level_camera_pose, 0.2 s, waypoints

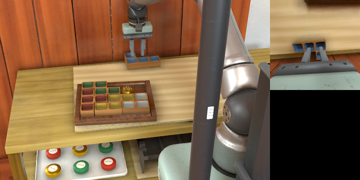R -1 731 1406, 0 100 0, -99 0 -16, 30. Camera 1622, -1 54 84, 100 1 0
R500683601500600500401500484030

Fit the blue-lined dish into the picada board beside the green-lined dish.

R500686602500600500401500485030
